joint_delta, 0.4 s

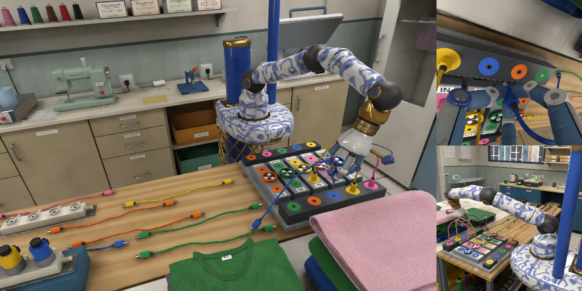R joints -28 63 -47 52 19 80 96, 653 11 144, -7 -36 -93, -16 -92 37, 9, tips 0 -12 143, 12 5 143, -12 6 144. Torso joints 584. Base. Camera 1168 -464 612, -85 21 -48, 27 96 -7

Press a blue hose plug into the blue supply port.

R532566500394531585648521t500527481i465481468m535481467 B500500500
